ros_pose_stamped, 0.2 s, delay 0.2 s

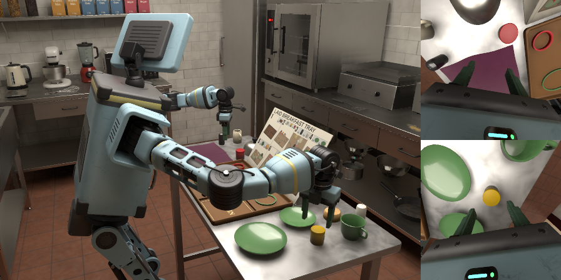R 508 -542 92, -1 1 -100, 50 -87 -2, 68. L 526 219 114, 1 -1 -100, -53 -85 1, 68. Base. Camera -134 -1336 742, 32 88 -36, 93 -36 -3
right_pose: {position: {x: 0.5079, y: -0.5417, z: 0.0917}, orientation: {x: -0.966, y: -0.258, z: 0.004, w: 0.007}}
right_gripper: {position: 0.0685}
left_pose: {position: {x: 0.5259, y: 0.2193, z: 0.1144}, orientation: {x: 0.961, y: -0.277, z: 0.006, w: 0.004}}
left_gripper: {position: 0.0679}
base: {forward: 0.0000, left: 0.0000, turn_left: 0.000}

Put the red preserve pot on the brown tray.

right_pose: {position: {x: 0.5106, y: -0.5455, z: 0.0791}, orientation: {x: -0.966, y: -0.257, z: 0.003, w: 0.002}}
left_pose: {position: {x: 0.5683, y: 0.1608, z: 0.0885}, orientation: {x: 0.964, y: -0.266, z: 0.001, w: 0.001}}
